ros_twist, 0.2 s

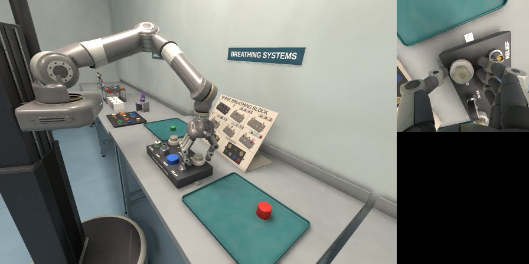R 555 -131 81, -4 0 -100, -100 3 4, 66, tips 0 -46 176, 30 41 178, 0 43 179, -30 41 178. Base. Camera 355 -786 487, 26 88 -39, 96 -27 4

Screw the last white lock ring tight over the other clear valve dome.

twist: {linear: {x: -0.002, y: -0.003, z: -0.004}, angular: {x: -0.01, y: -0.01, z: 2.18}}
gripper: {position: 0.064}
thumb: {thumb_x: 0.000, thumb_y: 0.000, thumb_z: 0.000}
index: {index_x: 0.000, index_y: 0.000, index_z: 0.000}
middle: {middle_x: 0.000, middle_y: 0.000, middle_z: 0.000}
ring: {ring_x: 0.000, ring_y: 0.000, ring_z: 0.000}
cmd_vel: {linear: {x: 0.000, y: 0.000}, angular: {z: 0.00}}
